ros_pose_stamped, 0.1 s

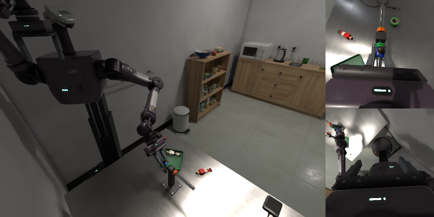R 305 38 680, 0 0 -100, 0 -100 0, 110. L 429 476 144, 56 44 -71, 62 -78 0, 23. Camera 936 435 809, -84 7 -54, 10 99 -2
right_pose: {position: {x: 0.3055, y: 0.0379, z: 0.6805}, orientation: {x: 1.000, y: 0.000, z: -0.001, w: 0.001}}
right_gripper: {position: 0.1100}
left_pose: {position: {x: 0.4293, y: 0.4756, z: 0.1444}, orientation: {x: -0.872, y: -0.304, z: -0.363, w: 0.125}}
left_gripper: {position: 0.0234}

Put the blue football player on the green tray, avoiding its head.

right_pose: {position: {x: 0.3060, y: 0.0375, z: 0.6804}, orientation: {x: 1.000, y: -0.001, z: -0.001, w: 0.000}}
left_pose: {position: {x: 0.4268, y: 0.4723, z: 0.1442}, orientation: {x: -0.872, y: -0.303, z: -0.363, w: 0.124}}
left_gripper: {position: 0.0000}
